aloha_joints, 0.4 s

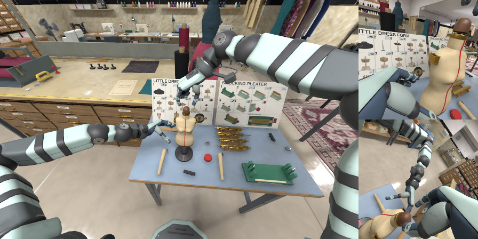R joints 142 11 44 72 -8 -71 -65, 486 8 361, 0 1 -100, -19 98 1, 24, tips 12 14 105, 12 64 105, 5 37 63, -8 34 55. L joints 107 63 68 125 15 5 -16, 478 71 199, -7 -85 -53, -100 9 0, 81, tips 12 10 103, 17 -85 106, 4 -88 105, -11 -88 103. Torso joints 733. Base. Head 5 44. Camera 136 8 620, 71 6 -70, 8 -100 0
[1.871, 1.102, 1.178, 2.177, 0.263, 0.092, -0.276, 1.00, 0.012, 0.010, 0.103, 0.017, -0.085, 0.106, 0.004, -0.088, 0.105, -0.011, -0.088, 0.103, 2.474, 0.201, 0.760, 1.254, -0.137, -1.239, -1.132, 0.30, 0.012, 0.014, 0.105, 0.012, 0.064, 0.105, 0.005, 0.037, 0.063, -0.008, 0.034, 0.055, 0.733, 0.000, 0.000, 0.000, 0.080, 0.773]

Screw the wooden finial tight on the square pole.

[1.780, 0.983, 1.152, 2.095, 0.169, 0.151, -0.325, 0.91, 0.013, 0.000, 0.106, 0.017, -0.082, 0.107, 0.003, -0.085, 0.105, -0.011, -0.084, 0.102, 2.454, 0.203, 0.715, 1.320, -0.155, -1.161, -1.167, 0.29, 0.012, 0.014, 0.105, 0.013, 0.064, 0.105, 0.005, 0.036, 0.063, -0.008, 0.033, 0.054, 0.733, 0.000, 0.000, 0.000, 0.079, 0.773]
